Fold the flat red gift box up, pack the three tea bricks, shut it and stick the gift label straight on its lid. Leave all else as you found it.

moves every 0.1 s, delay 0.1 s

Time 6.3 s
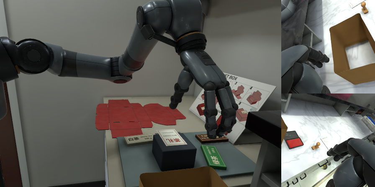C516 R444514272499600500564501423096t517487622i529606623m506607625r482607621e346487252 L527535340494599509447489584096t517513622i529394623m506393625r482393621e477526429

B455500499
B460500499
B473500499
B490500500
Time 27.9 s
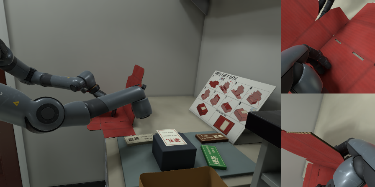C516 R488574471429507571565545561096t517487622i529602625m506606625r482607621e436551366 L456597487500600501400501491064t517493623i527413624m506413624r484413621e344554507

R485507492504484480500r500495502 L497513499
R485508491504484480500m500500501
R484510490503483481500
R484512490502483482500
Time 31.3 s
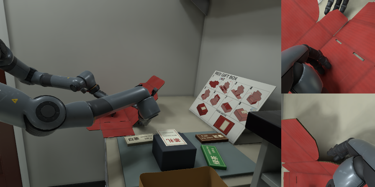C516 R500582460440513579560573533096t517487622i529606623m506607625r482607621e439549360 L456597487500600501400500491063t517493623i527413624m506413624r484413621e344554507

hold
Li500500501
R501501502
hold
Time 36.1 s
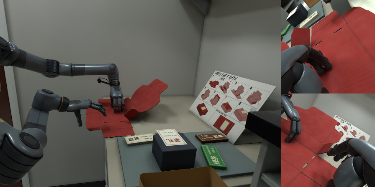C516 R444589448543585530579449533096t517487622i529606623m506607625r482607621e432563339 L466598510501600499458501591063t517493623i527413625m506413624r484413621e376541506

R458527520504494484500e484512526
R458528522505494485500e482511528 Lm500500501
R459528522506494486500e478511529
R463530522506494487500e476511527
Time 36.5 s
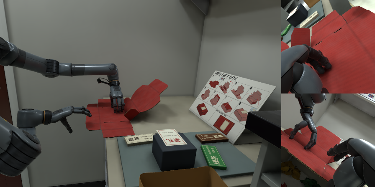C516 R426599457560570538561429535096t517487622i529606623m506607625r482607621e425569350 L466598510501600499458501591064t517494623i527414625m506413624r484413621e377541505

R470535521505493489500e476509525
R485542519503493493500e479507520
R498545516502493497500e480507512
R503531510e487506505
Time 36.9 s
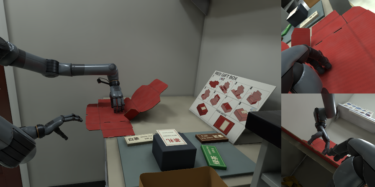C516 R416614466566557549545418535096t517487622i529606623m506607625r482607621e415573362 L466598510501600499458501591064t517494623i527414625m506413624r484413621e377541505

R503513504e496502500
R502503502499499501500 Lt499499501
hold
R503501502 Lm500499502
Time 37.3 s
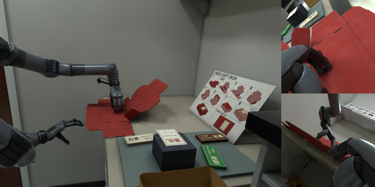C516 R416620467565557551544418536096t517487622i529606623m506607625r482607621e411574363 L466598510501600500458501591063t517494624i527414625m506414624r484413621e377541505

R510501505e499501498
R518502508e498502497 Lt499500500i500501500m500500501
R522503510e501500499 Lt500496500i500503500m500501500
R521500509 Lt500492500i500505500m500502500
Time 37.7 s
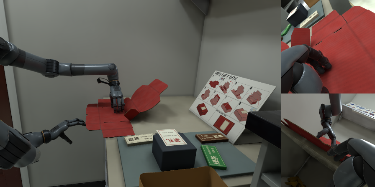C516 R421620469564557551544418536096t517487622i529606623m506607625r482607621e411574362 L466598510501600500458501591063t517494624i527414625m506414624r484413621e376541506

R514491507499501502500 Lt500488499i500507500m500503500
R506482504498502503500 Lt500489499i500506500
R503477503497502504500m500502499 Lt500490500m500502500
R504475503496502505500 Lt500493500i500504500
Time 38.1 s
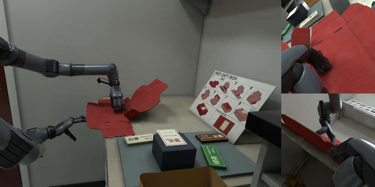C516 R425615470564560549547420537096t517487622i529606623m506604626r482606622e413573362 L466598510501600500458501591061t517491623i527414625m506414624r484413621e377541506

R506475504496502505500m500505498r500501499 Lt500496500i500503500m500501500
R508477505495503505500e508495499 Lt500497500i500502500
R512478506494503506500m500506498 Lt500498500i500501500
R515479507494503507500r500504498 Lt500499500m500500501
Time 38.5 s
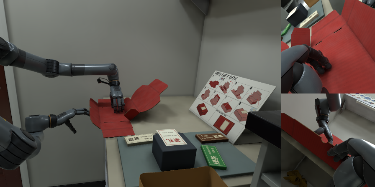C516 R427605471560568542555427540096t517487622i529606623m506605625r482604622e417572360 L466598510501600500458500591061t517491623i527414624m506414624r484413621e377541505

R519483508494504508500m500505499r500505498e509492505
R521486509494504509500r499507498e509490508 Lt500500501i500501500
R523489510493505510500
R524493511491507512500r499509498 Lt500501500
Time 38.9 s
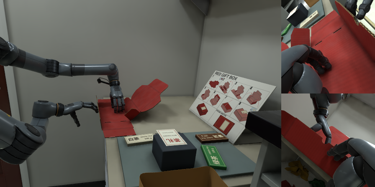C516 R434598474552579533566438542096t517487622i529606623m506609624r482602622e420569362 L466598510501600500458500591061t517491624i527414624m506414624r484413621e377541505

R523497512491508514500r499510498 Li500500501
R522501512491508514500m500501500r499509497e501489520
R521505512491507515500r499508497e506483522
R520507511492507514500m500500501e506483520
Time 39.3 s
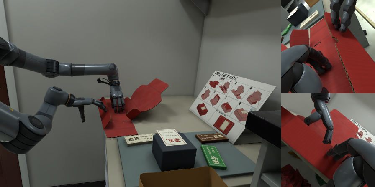C516 R442596477538591518582458540096t517487622i529606623m506608624r482610620e419566369 L466598510502600500458501591060t517491623i527414625m506414624r484413621e377541505

R513507507495505510500r500498501e503489512
R506508502498501504500r500495502e503496502 Lm500499500
R500508498502497497500m500505500r501495502e508499492
R493506494505494491500m500506500e510502485
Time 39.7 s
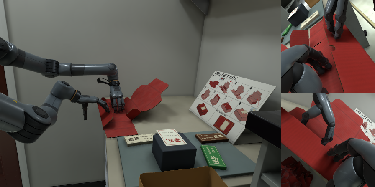C516 R444596478533593514585464538096t517487622i529606623m506606625r482609620e422561373 L466598510501600499458501591060t516491623i527414625m506414624r484413621e377541505

R488505492506493488500e508504483
R484504491507493487500m500504500r500499500e506505484
R482507491508493487500
R480510490508493488500
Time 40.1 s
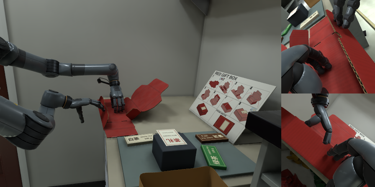C516 R439596475547585526574447541096t517487622i529606623m506610625r482607621e425562368 L466598510501600499458501591060t516491623i527414625m506414624r484413621e377541505

R480514484507494490500m500499500
R483515476505496494500m500497500
R495508467503501503500e507505471
R506501460500505512500e510503464
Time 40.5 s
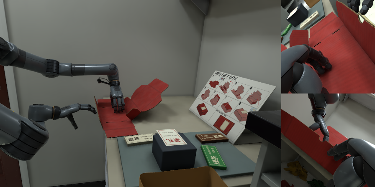C516 R430600467555576536564435541096t517487622i529606623m506608625r482607621e425566360 L466598510501600499458501591060t516491623i527414625m506414624r484413621e377541505

R513498457498507516500m500499500e510502459
R514498457497507517500e507502458
R514497457498508517500e505500458
R512497460498507515500e502499461
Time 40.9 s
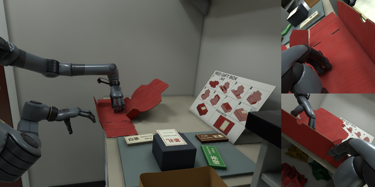C516 R434599445537588531582454533096t517487622i529606623m506607625r482607621e429566339 L466598510501600499458501591060t516491623i527414625m506414624r484413621e377541505

R508499475498504509500e500499476
Re500499492
R502501501499501501500
hold
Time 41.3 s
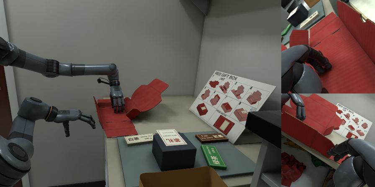C516 R435598438531591529587461530096t517487622i529606623m506607625r482607621e429566332 L466598510501600499458501591061t516491623i527414625m506414624r484413621e377541505

hold
R512502506501498499500
R521502510501496499500
R525499511500496500500
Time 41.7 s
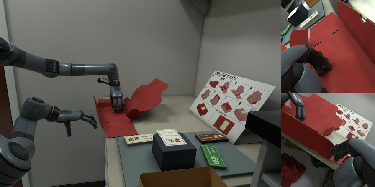C516 R438598440531590529586460531096t517487622i529606623m506607625r482607621e429565332 L466598510501600499458501591061t516491623i527414625m506414624r484413621e377541505

R525496511499497502500e511489500
R524494513500497503500e511488503
R522493516500497504500e509490505
R519493519500498504500e507492509
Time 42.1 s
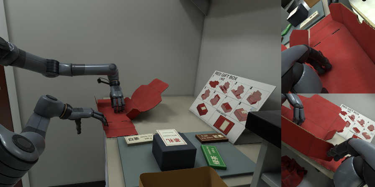C516 R448596444527591531586463535096t517487622i529605624m506607625r482607621e433561332 L466598510501600499458501591061t516491623i527414625m506414624r484413621e377541505

R515494522500498504500e506494513
R510495525500498504500e505495518
R505497526499498504500i500503499
R500498527499498504500
